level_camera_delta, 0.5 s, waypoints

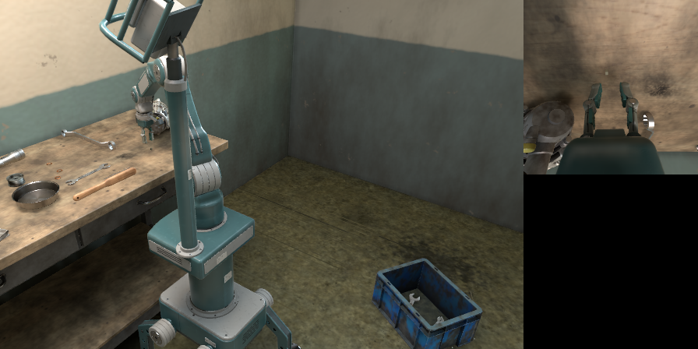R -474 796 1706, 0 100 0, -56 1 -83, 26. Base. Camera 1748, 1 49 87, 100 -1 0

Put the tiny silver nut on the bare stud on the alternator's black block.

R501533497500500500500 B500500500
